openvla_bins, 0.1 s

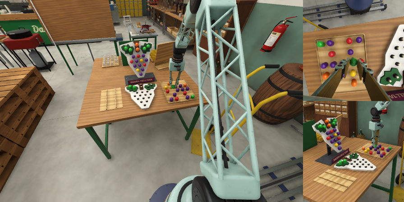R 210 -157 1093, 1 72 70, -100 -3 4, 32. Camera 1591, 0 -71 -70

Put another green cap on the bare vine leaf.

111 124 132 128 128 128 0
